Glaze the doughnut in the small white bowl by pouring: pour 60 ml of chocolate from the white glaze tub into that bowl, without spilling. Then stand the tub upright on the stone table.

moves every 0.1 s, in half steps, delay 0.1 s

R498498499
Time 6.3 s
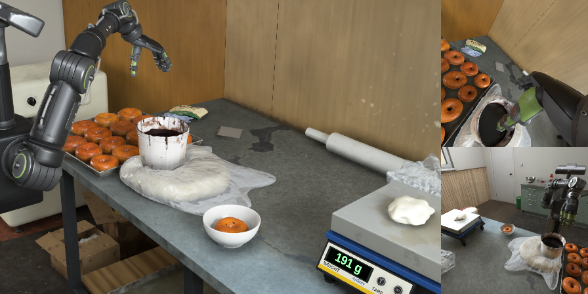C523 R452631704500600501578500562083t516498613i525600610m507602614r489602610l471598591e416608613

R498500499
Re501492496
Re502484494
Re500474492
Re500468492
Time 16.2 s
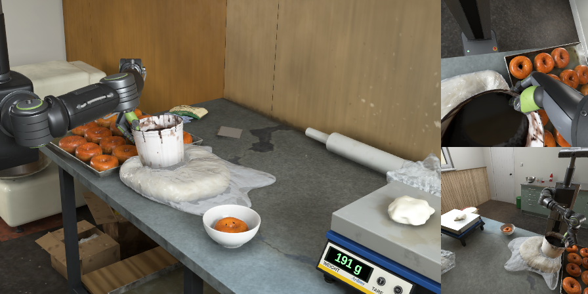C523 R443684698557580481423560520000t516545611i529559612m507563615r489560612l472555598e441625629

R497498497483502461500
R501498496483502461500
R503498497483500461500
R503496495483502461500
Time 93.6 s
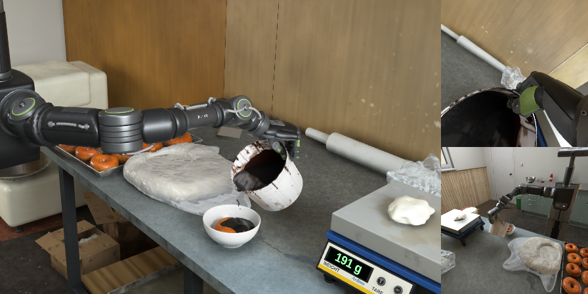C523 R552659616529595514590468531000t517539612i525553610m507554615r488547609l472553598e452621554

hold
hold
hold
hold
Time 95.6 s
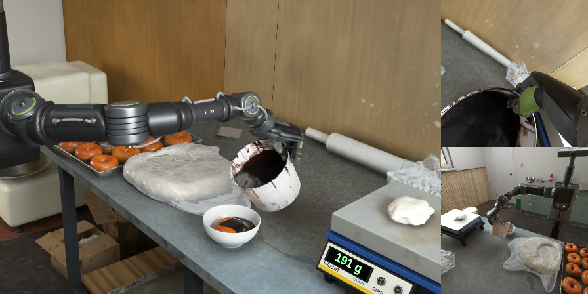C523 R552661617518598510592479533000t517539612i525554610m507554615r488547609l472553598e455619560

hold
hold
hold
hold
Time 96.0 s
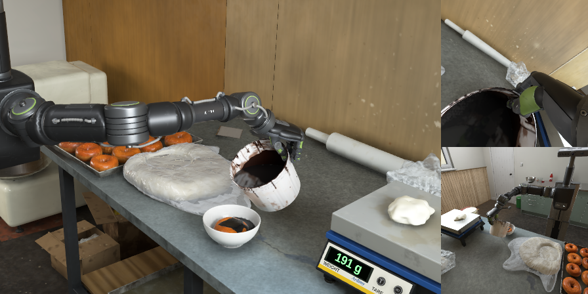C523 R552661617518598510592479533000t517539612i525554610m507554615r488547609l472553598e455619560

hold
hold
R490484499498500506500
R488478499498498506500
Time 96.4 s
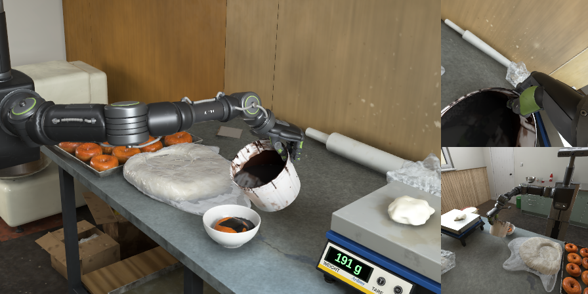C523 R552661617518598510592479533000t517539612i525554610m507554615r488547609l472553598e455619560

R485470500496494507500
R481466503494488507500
R474462506494478509500
R469462508493470511500
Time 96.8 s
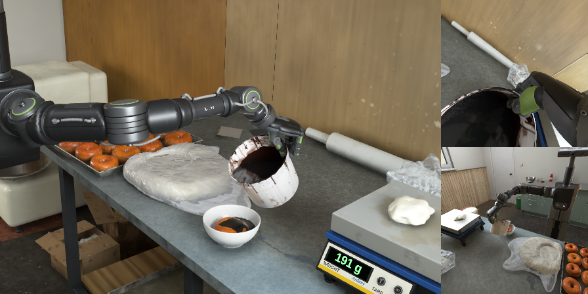C523 R551657618516598508591482539000t517539612i525554610m507554615r488547609l472553598e455618560

R465460507491464510500
R461464508489460512500
R455468507487454511500
R450476508485448511500
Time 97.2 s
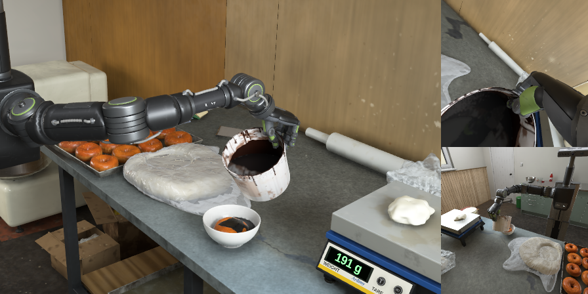C523 R545652619509599506578489561000t518539612i525554610m507554615r488547609l472553598e455617560

R448484503483444508500
R444492500481438508500
R440498493480436507500t503529484r500499499
R437498488480434505500
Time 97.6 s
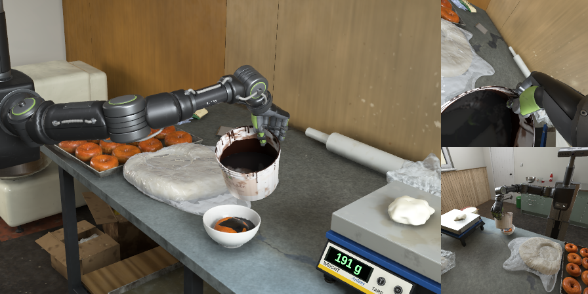C523 R537651620506600500553497584000t518539612i525554610m507554615r488546609l472553598e455617561

R435500479479432503500
R435500471477428502500r500501500
R438500461477428500500e495508495
R442500452478428496500t505530484r500503501e493510488
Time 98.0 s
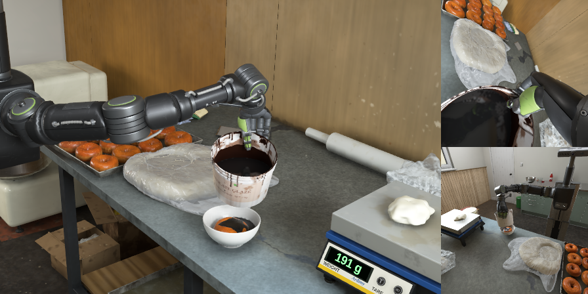C523 R524653615509599490503509600000t518539612i525555611m507555615r488547608l472553598e455617561

R449504441477430494500e488506482
R453504434477428492500e486504482
R459500429480430491500e485504478
R466500423482434491500e484506475
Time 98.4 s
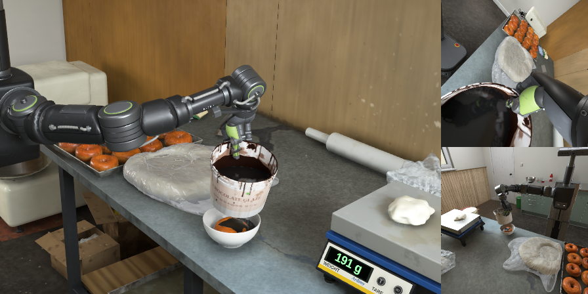C523 R516655603521597488457520588000t520539612i525556611m507554615r488549609l472553598e453619556

R476500419482436489500e482508475
R485500415483438487500t501530484i497486494r500501500e481508477
R491504415485442488500e481510477
R499504417488446489500i497488495e483510479
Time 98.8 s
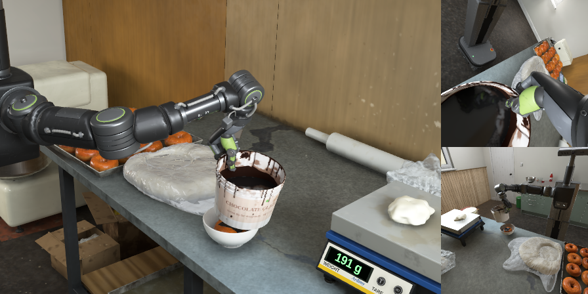C523 R513656589531595493429528564000t520539612i526556611m507554614r488550609l472553598e450621551

R504512420488452489500i496493497m498489494e486512482
R510522424490458489500e486514484
R512528431492464490500i496488495r500501500e488512489
R514530438494470490500t502528485i495485494e492508492
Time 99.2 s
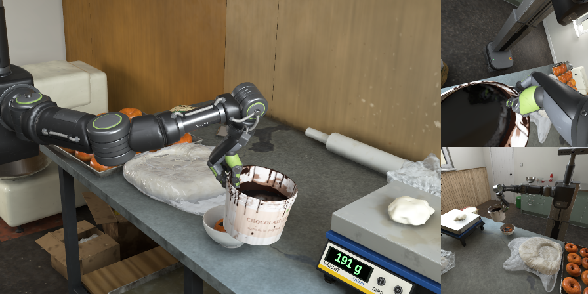C523 R515661572538592503412535533001t520540612i528559612m507555615r488550609l472553598e449623548

R515530450494478492500e495506497
R514528460495484495500i495481492e498502499
R512526470e499500502
R510522476t500527485i496479491m499489494r500501500e499502502
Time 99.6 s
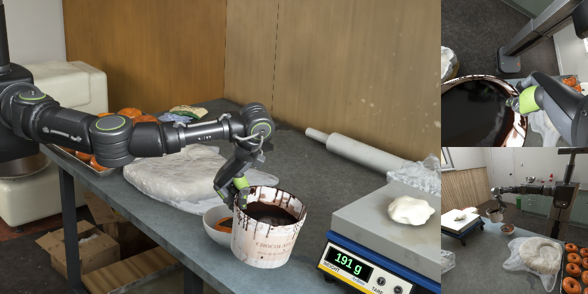C523 R519670562539592508409536520000t521541612i526560612m507554615r488551609l472553598e450624549

R508514486t499527485i495482493e499504496
R504506491m500492496e496504491
Ri496484494m503500501e492502490
Ri494488496m503499500r500502501
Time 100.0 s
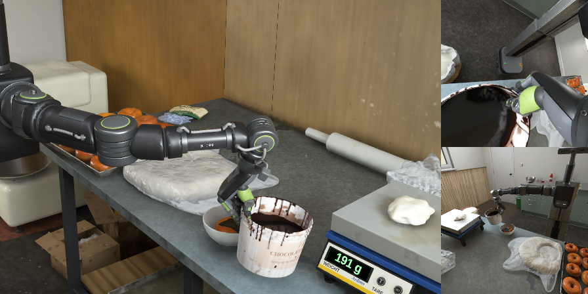C523 R521674559539592508409537520000t519540612i530557611m504554614r488552609l472553598e451625551

Rm500491496
R496490501496500491500i494487495m499486493
R494490498497500489500i495482493
R494488498
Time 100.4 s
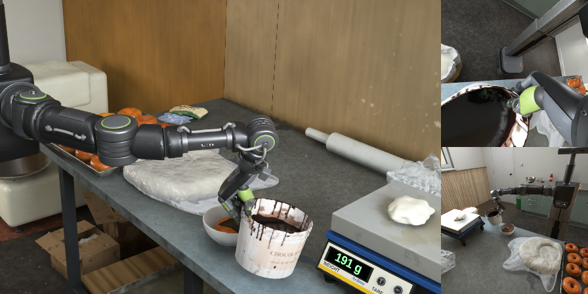C523 R521675559540592507409538519001t518541611i528559612m507557616r488553610l472553598e451625551

Rm497484492r500499500
R496488501496500491500i496480491
Ri497478490
Ri497479491m498488494
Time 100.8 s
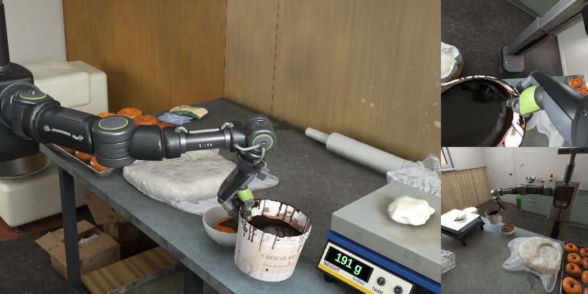C523 R521674559542591507410540519000t519541612i525560612m507554615r488553610l472553598e450625550

Ri496481492m499490494r500499500
hold
R495488503496500493500
R497490503m502499500r500499500
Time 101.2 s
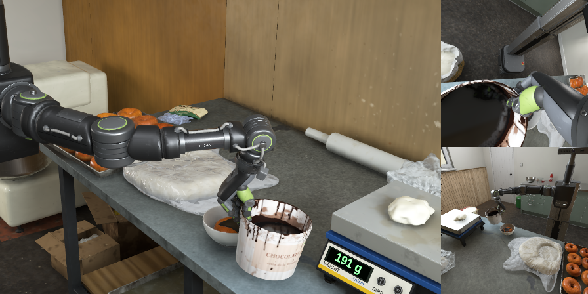C523 R521674559542591507410540519000t519541611i525560612m503553614r488551610l472553598e450625549

R499490502i496479491m503501501
Rt500526486i496477490m503499500
Ri496480492m501493497r500499499
Rm500490496
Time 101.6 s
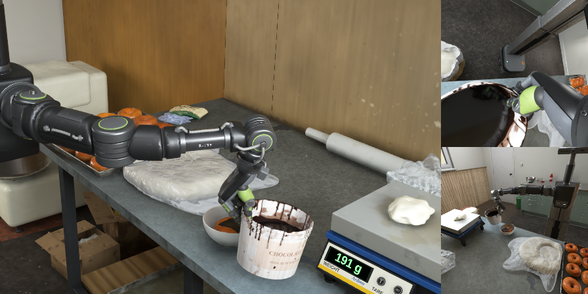C523 R521675559542590507411540519001t519541611i527560612m505556615r488551610l472553598e450625549

hold
R494490500e505514505
R497494503r500501501e504514507
R500502508e508514510
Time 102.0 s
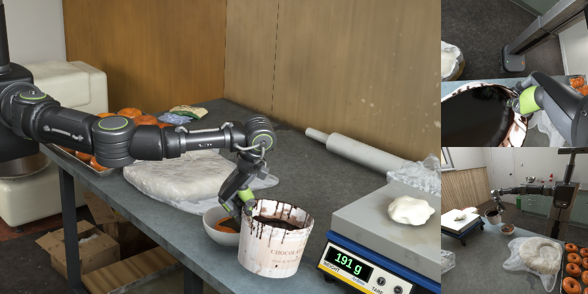C523 R522674559542590507411540519000t518541611i527559612m505555615r488550609l472553598e450625549

R502514515
R503520519
R504526518
R502526515
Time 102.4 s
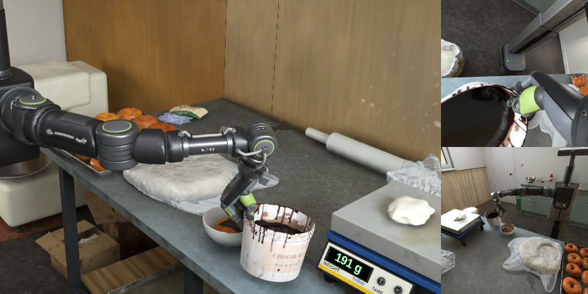C523 R523680562542590507411540519000t518541611i527559612m505555615r488551610l472553598e451627551

R501522511
R500516508
R497508503
R494504498498500491500
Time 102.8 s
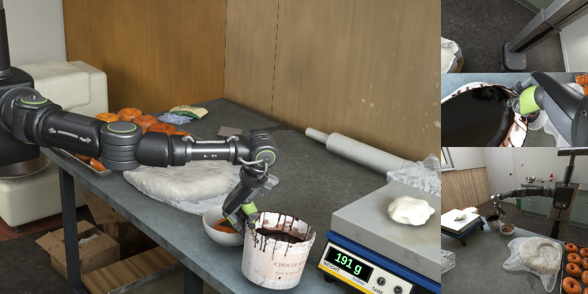C523 R524686564542590507411540519000t518541611i527559612m505555615r488551610l472553598e453629554

R491502496501498490500
R487502493505498489500
R486504492507498489500
R486506492507500489500
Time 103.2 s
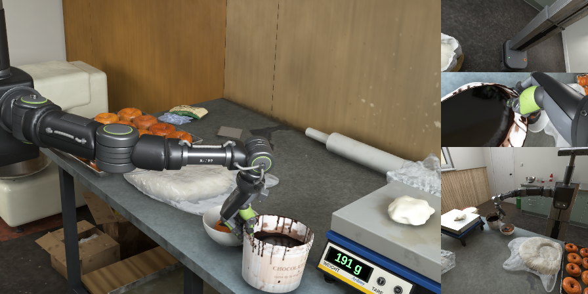C523 R523689563545589510412543520000t518541611i527559612m505555615r488551610l472553598e451629551

R486506492505500489500
R487504493505500489500t501524487i494481492m500492496r500499499
R491500496
R494496498500498494500
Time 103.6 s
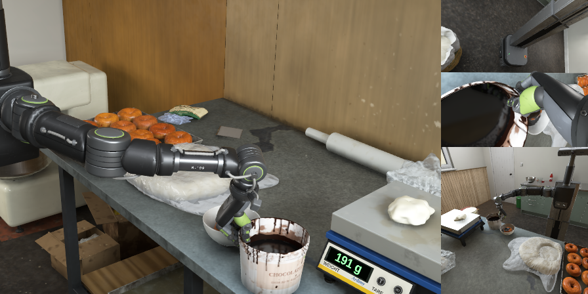C523 R521691562549586515413545522000t518542611i527559612m505554615r488551610l472553598e447629545

hold
Rm500493497r500501501
hold
R496494501
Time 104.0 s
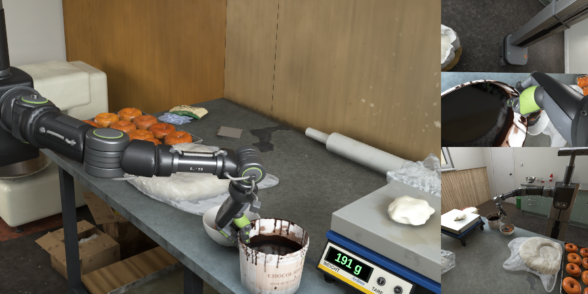C523 R521691562549586516414546522000t519542611i528559612m505554615r488551610l472553598e447629545

R498498501499500502500t500520491i495485494m500496498
Rt500508497i498494498m500499499
Rt500499500i500501500m500501500
Ri501501500m500502500r500501500l500501500
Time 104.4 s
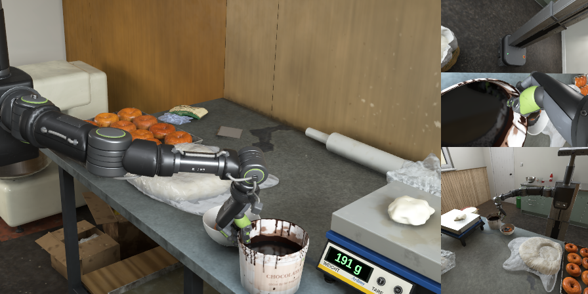C523 R521691562547586517413543522000t519541611i527559612m505554614r488551610l472553598e448630546

Rt500499499i501502500m500502500r500503500l500502500
R496498501499500498500t499499499m500503500r500505500l500504501
Rt499496500i500504501m500506500r500509501l499508501
Rt498487501i499512502m500513500r500514502l498517502
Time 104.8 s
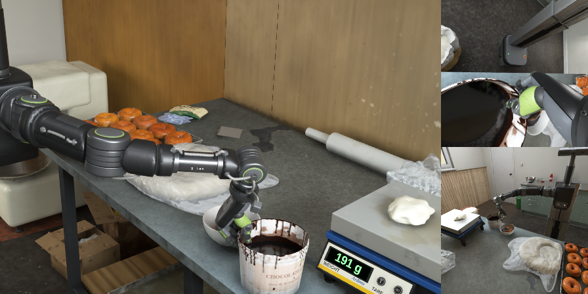C523 R521691562548586516413545522005t519538611i528561612m505556614r488554610l472554598e447630546

Rt498477502i498515502m500517501r500521501l499521500
Rt498482502m501512500r500516500l500515500
Rt499491501i498506500m501510500l501508499
Rt499500500i499502500r501504500l501506499
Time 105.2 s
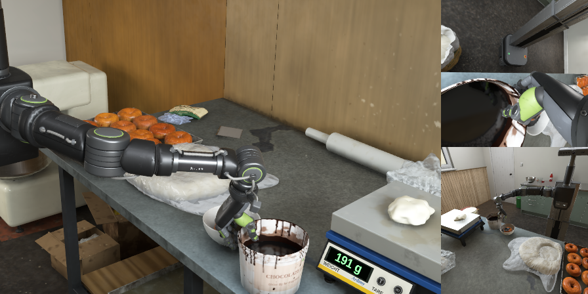C523 R521691562549586516413545522036t517520613i526574614m505571615r488572611l472571599e447629545

Rt500505500l500506499
Rt500505500
Rt500503500i500502500m501502500r500501500
R495492503r500501500
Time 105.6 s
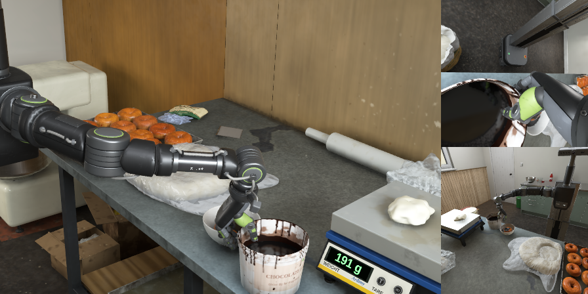C523 R521691562549586516413545522037t516522613i525575614m506576615r489576611l472575599e447629545

R491482504
R488462505
R488442505t500499500i500502500m500501500r500502500l500504499
R488422505t500498500
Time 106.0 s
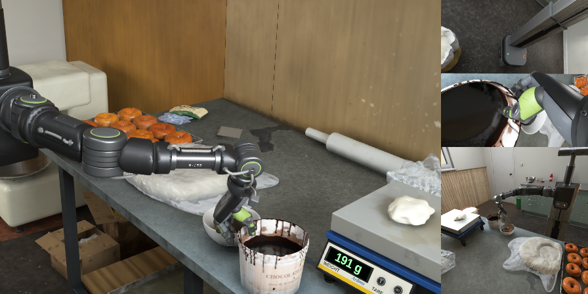C523 R520687562549586516413545522038t516523613i525577614m507578615r489577611l472576599e446629544

R488408505
R485402509t500495500i500505500m500505500r500505500l500506499
R481404509t500499500i500501500m500502500r500502500l499504499
R476416512t500494500i500506500m500506500r500506500l499508498
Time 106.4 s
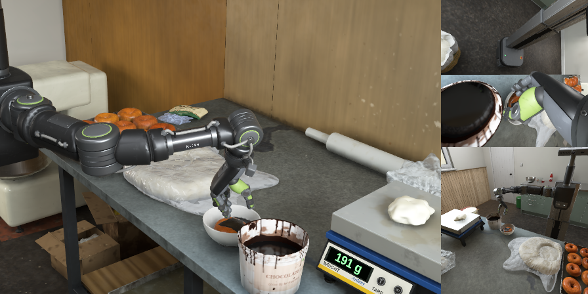C523 R517669564549586516413545522044t516520613i525580614m507580615r489581611l473579598e444626542

R472428513t500499500i500501500m500501500r500501500l499503499
R476448512t500494500i500507499m500506500r500506500l499508498
R481464509t500499500i500502500m500501500r500501500l500502499
R490482506t500494500i500507499m500506500r500506500l500506498
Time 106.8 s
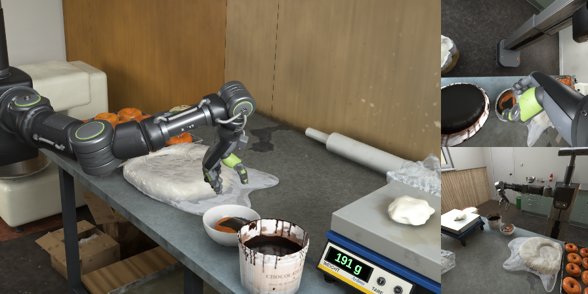C523 R513656566549586516413545522051t516516613i525583614m507584615r489585612l472583597e443625541

Rt500490500i500511498m500510500r500509500l500508497
Rt500485500i500515497m500515500r500514499l500510496
Rt500486500i500514497m499513500r500513498l499509496
Rl499507497
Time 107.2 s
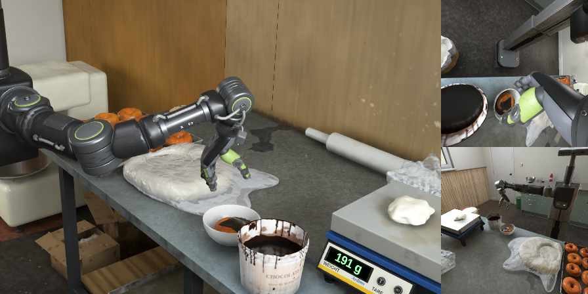C523 R512654566549586516413545522068t516508614i525591612m507594615r489594612l472591594e443625540

hold
Rt500498500
hold
Rm500501499
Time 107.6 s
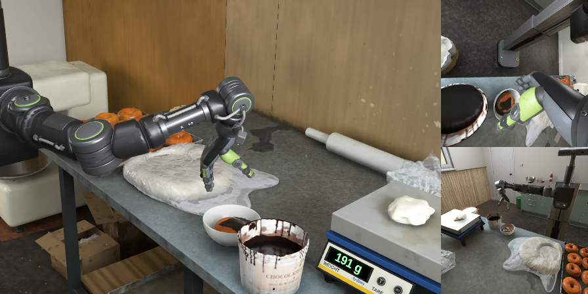C523 R512654566549586516413545522083t516498613i525600610m506601615r489602610l471596592e443625540

hold
hold
hold
hold
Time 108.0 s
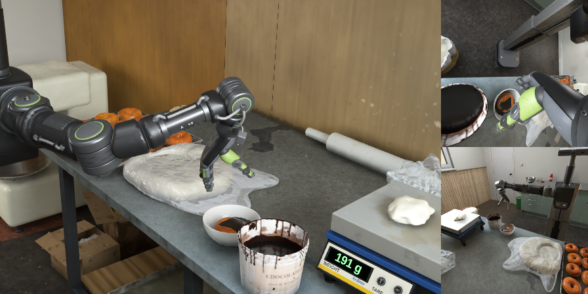C523 R512654566549586516413545522083t516498614i525600610m506602614r489602610l471596592e443625540

R499500502
hold
hold
hold
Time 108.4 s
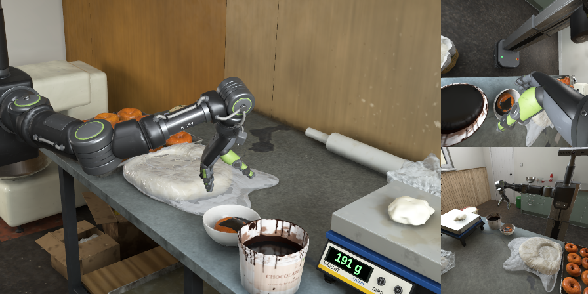C523 R512655566549586516413545522083t516498614i525600610m506602614r489602610l471596591e443625541

hold
hold
hold
hold
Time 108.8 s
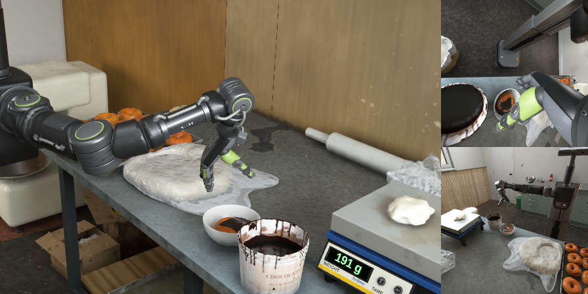C523 R512655566549586516413545522083t516498614i525600610m506602614r489602610l471597591e443625541

hold
hold
hold
hold
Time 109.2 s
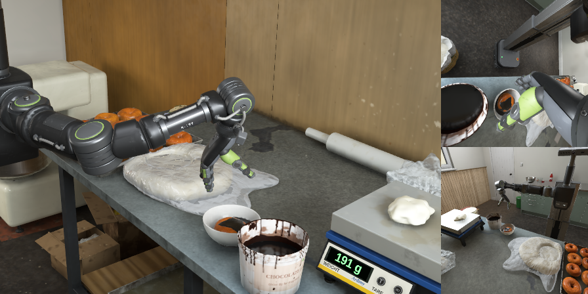C523 R512655566549586516413545522083t516498614i525600610m506602614r489602610l471597591e443625541

hold
hold
hold
hold
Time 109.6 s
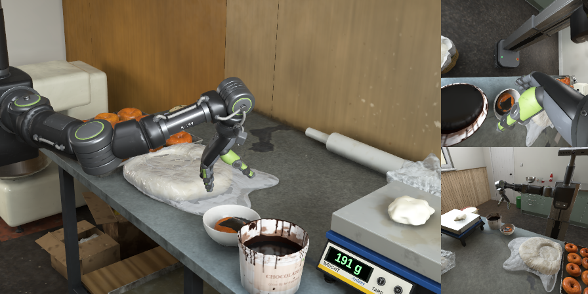C523 R512655566549586516413545522083t516498614i525600610m506602614r489602610l471597591e443625541

done
